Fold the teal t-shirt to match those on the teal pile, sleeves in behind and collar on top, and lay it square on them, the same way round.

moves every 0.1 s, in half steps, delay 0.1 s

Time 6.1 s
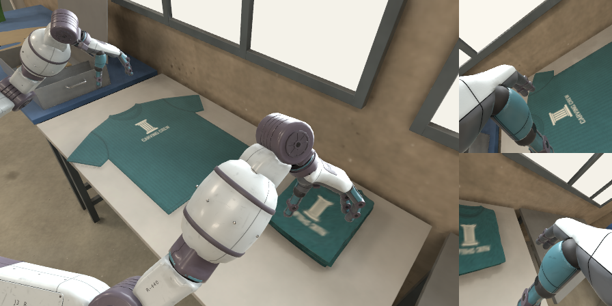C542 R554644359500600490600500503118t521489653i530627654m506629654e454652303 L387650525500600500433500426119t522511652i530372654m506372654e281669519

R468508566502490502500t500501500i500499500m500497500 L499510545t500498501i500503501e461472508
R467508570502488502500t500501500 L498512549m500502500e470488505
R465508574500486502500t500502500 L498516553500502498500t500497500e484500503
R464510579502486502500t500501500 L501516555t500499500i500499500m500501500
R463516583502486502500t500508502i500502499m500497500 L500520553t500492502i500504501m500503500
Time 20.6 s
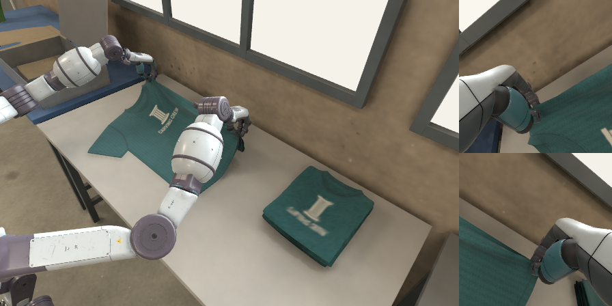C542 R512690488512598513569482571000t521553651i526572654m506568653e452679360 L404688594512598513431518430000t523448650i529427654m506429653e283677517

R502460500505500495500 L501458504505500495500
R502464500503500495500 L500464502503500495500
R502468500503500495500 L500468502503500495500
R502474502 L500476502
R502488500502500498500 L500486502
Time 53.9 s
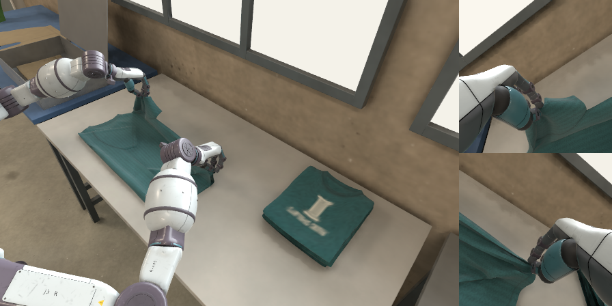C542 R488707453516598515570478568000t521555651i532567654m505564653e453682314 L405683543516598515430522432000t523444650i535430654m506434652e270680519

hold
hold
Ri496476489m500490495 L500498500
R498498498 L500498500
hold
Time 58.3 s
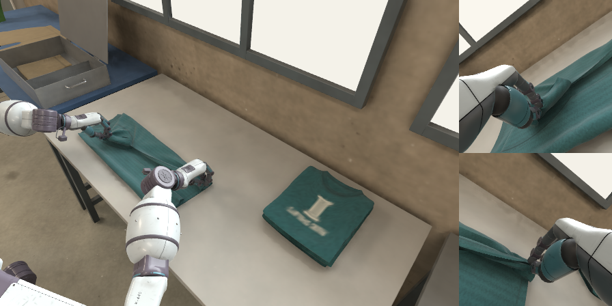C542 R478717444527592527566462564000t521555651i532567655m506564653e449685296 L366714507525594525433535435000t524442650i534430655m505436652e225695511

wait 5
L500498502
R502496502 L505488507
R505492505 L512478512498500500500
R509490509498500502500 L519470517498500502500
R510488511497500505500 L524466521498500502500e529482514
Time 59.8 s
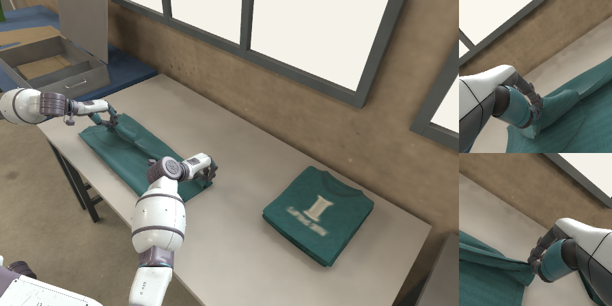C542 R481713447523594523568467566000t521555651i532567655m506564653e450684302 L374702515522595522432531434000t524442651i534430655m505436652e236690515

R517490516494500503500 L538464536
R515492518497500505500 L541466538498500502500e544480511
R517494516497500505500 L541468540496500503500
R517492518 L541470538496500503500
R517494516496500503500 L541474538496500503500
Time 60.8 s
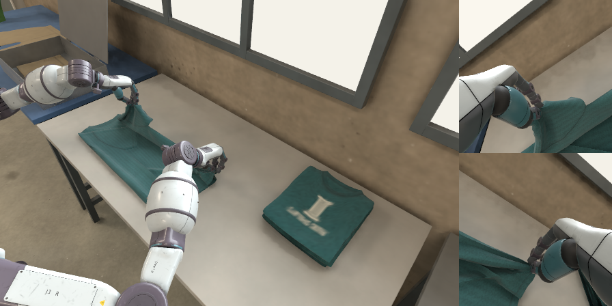C542 R490710455517597517570476568000t521555651i532567655m506564653e453684314 L395686534516597516430523432000t524442651i534430655m505436652e260682519

R508498511498500502500 L522492523500500500500
R503502504 L508498509
R499502496500500498500 L493504493
R494502491502500498500 L483508482502500498500
R492502491504500497500 L480510479504500497500
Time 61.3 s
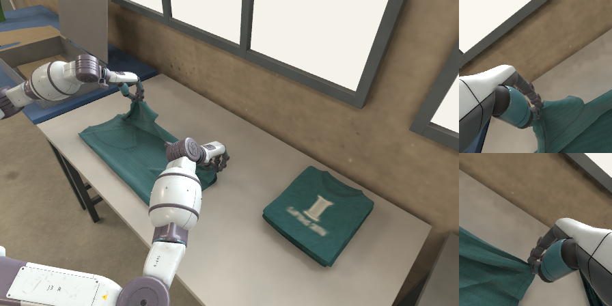C542 R491710457516598515570478568000t521555651i532567655m506564653e454682317 L399685538516598515430522432000t524442651i534430655m505436652e264681519

R492502491 L478514479504500497500
R491504493502500498500 L478518479502500498500
R491504491504500497500 L476518477502500498500
R490506489504500497500 L474520476502500498500
R490506489501500496500 L474522474504500497500e467508497
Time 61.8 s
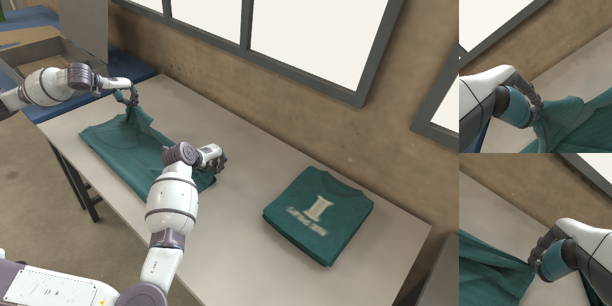C542 R489711455518597518569474567000t521555651i532567655m506564653e453683313 L393689532518597518430526433000t524442651i534430655m505436652e257685518

R491506491501500496500 L476524476504500497500e465506497
R491508491504500497500 L476526476502500498500
R491506491504500497500 L476526477502500498500
R492508489504500497500 L476526477502500498500
R490508489504500497500 L476530477502500498500
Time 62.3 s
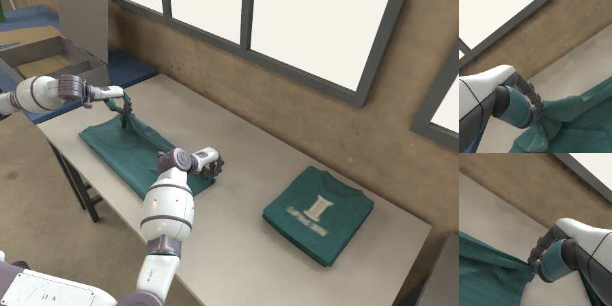C542 R487712452521596521568470567000t521555651i532567655m506564653e452684309 L386695526521596521431530434000t524442651i534430655m505436652e248688517

R491510491503500495500 L478530479502500498500
R493508493503500495500 L478532479502500498500
R493510493504500497500 L481532481502500498500
R493510493504500497500 L481532483502500498500
R493510493504500497500 L483530482
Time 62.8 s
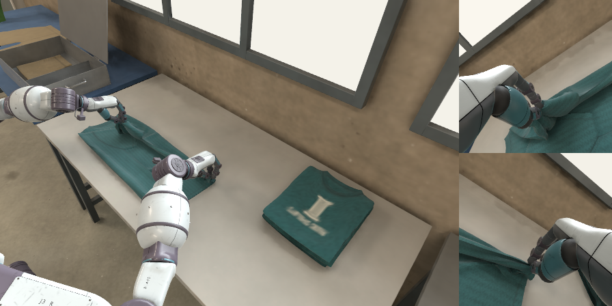C542 R484714450524594524567466566000t521555651i532567655m506564653e451685304 L381703520523595523432533434000t524442650i534430655m505436652e240692515

R493508493504500497500 L485530484502500500500
R495508495504500497500 L488528488502500500500e481504495
R495508497502500498500 L488526490
R495506497502500498500 L491524491502500500500
R497506496502500498500 L492520491
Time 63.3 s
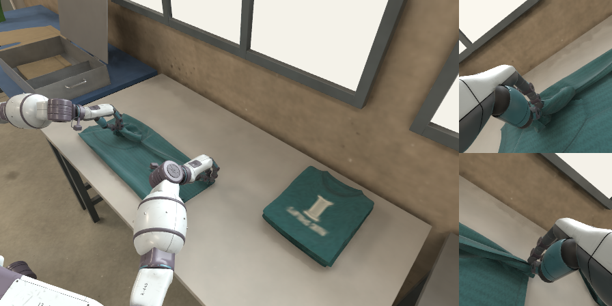C542 R483716449526593526567463565000t521555651i532567655m506564653e450686301 L377711517524594524433534435000t524442650i534430655m505436652e235694513

L495512495500500498500
hold
hold
hold
hold
hold
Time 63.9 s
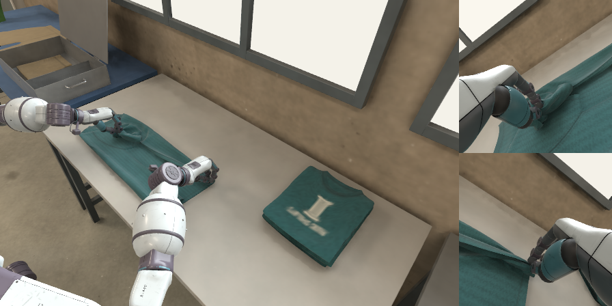C542 R483717448527592527566461564000t521555651i532567655m506564653e450686301 L376713515525594524433535435000t524442650i534430655m505436652e233696512

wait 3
L500498500
R500498502 L505488503
R503494504498502500500 L509478509500500502500
R505492503498502502500 L512470512498500502500
R505494505498500502500 L514466512
R505492505496498503500 L514464514498500502500
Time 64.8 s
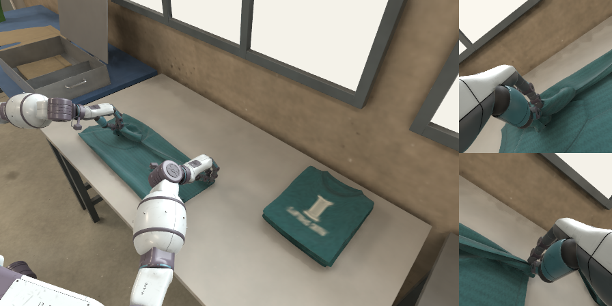C542 R483716449527593526567463564000t521555651i532567655m506564653e450686302 L378709517524594524432534435000t524442650i534430655m505436652e236694513

R505490505497500505500 L517462518498500502500
R505490507497500505500 L521462519498500502500e526476512
R505492507496500503500 L524460521498500502500e530476511
R507492507496500503500 L524462524496500503500
R509492507497500505500 L526464526496500503500
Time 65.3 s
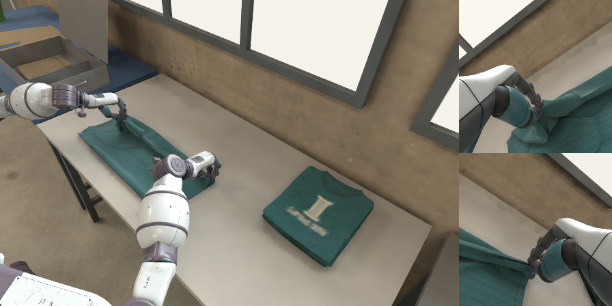C542 R485714450524594523568467566000t521555651i532567655m506564653e451685305 L383698522522595522432531434000t524442650i534430655m505436652e243690516

R509492509495500505500 L531466529496500503500
R508490509495500505500 L535468531496500503500
R508490511495500505500 L538470534496500503500
R509492509495500505500 L541472538497500505500e548478507
R511492508495500505500 L543472542497500505500e552474506
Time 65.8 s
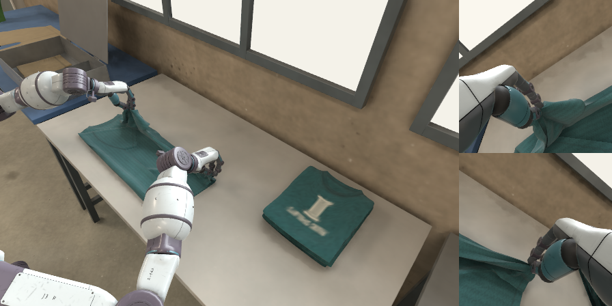C542 R487712453519596519569473567000t521555651i532567655m506564653e452684310 L392690530519596518431526433000t524442650i534430655m505436652e254686518

R510492511497500505500 L545474541497500505500e553480504
R510494513497500505500 L545482541497500505500e553484502
R510496511495500505500 L547486541496500503500e555482501
R509496509495500505500 L545492541496500503500
R509498509497500505500 L541498540496500503500
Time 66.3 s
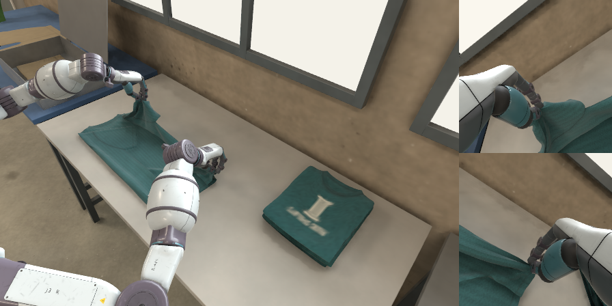C542 R489710455515598514570480568000t521555651i532567655m506564653e453683315 L404685541514598514430520432000t523442650i534430655m505436652e268680519

R510498511497500505500 L541502538496500503500
R509500509494500503500 L540506536498500502500
R508500509494500503500 L538512534498500502500
R507502507497500505500 L536516533496500503500
R507502507497500505500 L533516531498500502500
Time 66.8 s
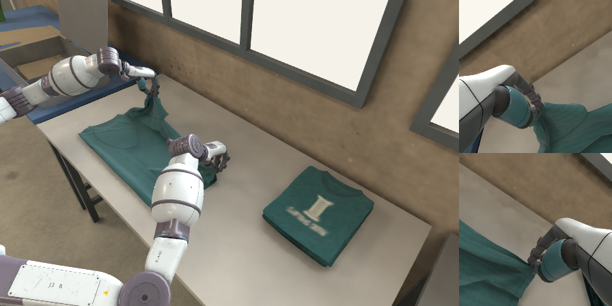C542 R491710457511599510571485569000t521555651i532567655m506564653e454682320 L415687551511599510429515431000t523442650i534430655m505436652e281678518

R507502507 L531516529498500502500e536488494
R505502505496500503500 L528516526498500502500
R505504505 L524516524498500502500
R505504505498500502500 L524520521
R505504503498500502500 L521516519500500502500
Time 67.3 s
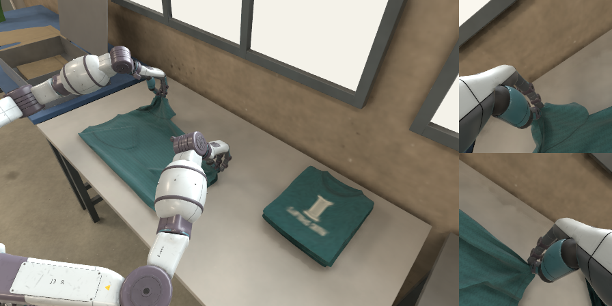C542 R493711459508599508571489569000t521555651i532567655m506564653e454682323 L422691558508599507428511431000t523442650i534430655m505436652e291676516

R502500502 L512510510
L503502504
hold
hold
hold
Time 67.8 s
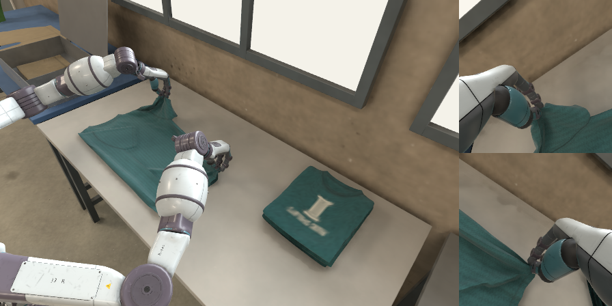C542 R493711459507599507571490569000t521555651i532567655m506564653e454682324 L424693560507599507428510431000t523442650i534430655m505436652e294676515

hold
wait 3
R498500498 L493494495
R497498496 L486488488500500498500
R495496495502500498500 L479484485502500498500
R493494495503500495500 L477484481502500498500
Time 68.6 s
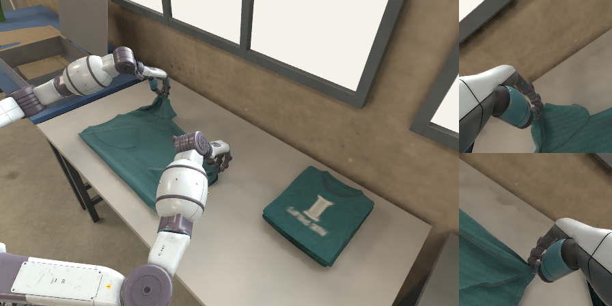C542 R493712459507599507571490569000t521555651i532567655m506564653e454682324 L423692559508599508428511431000t523442650i534430655m505436652e292676515

R493496493 L476484479502500498500
R495498493502500498500 L474484480502500498500
R495498493504500497500 L474486478502500498500
R493498493504500497500 L472486476502500498500e465498508
R492496491504500497500 L470486474504500497500
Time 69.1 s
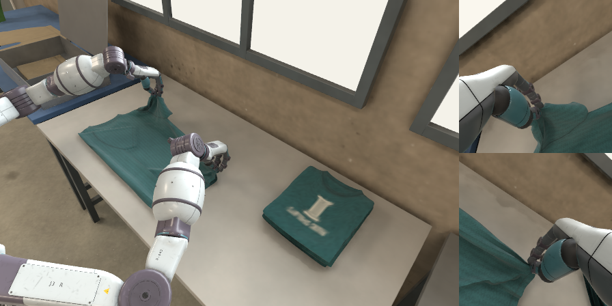C542 R492710457510599510571486569000t521555651i532567655m506564653e454682321 L416687554510599510429514431000t523442650i534430655m505436652e284678517

R492496491503500495500 L468488475504500497500
R492498491503500495500 L465492471502500498500
R492500491503500495500 L465494471502500498500
R492500491503500495500 L465498469504500497500
R492502491506500497500 L462500468504500497500
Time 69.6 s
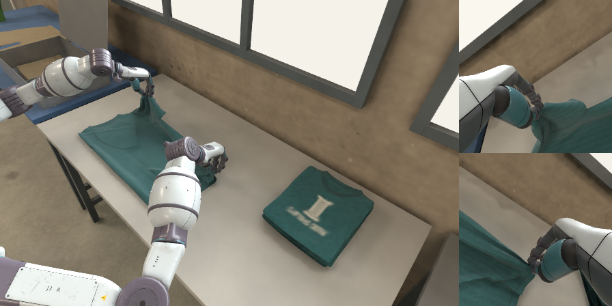C542 R490710455514598513570481568000t521555651i532567655m506564653e454682316 L408685547513598513429519432000t523442650i534430655m505436652e274679519

R491502491506500497500 L462504466503500495500e454506503
R492502491503500495500 L460508466503500495500
R491502491503500495500 L460512464504500497500
R491504491505500495500 L462514464504500497500
R492504491505500495500 L462518464503500495500
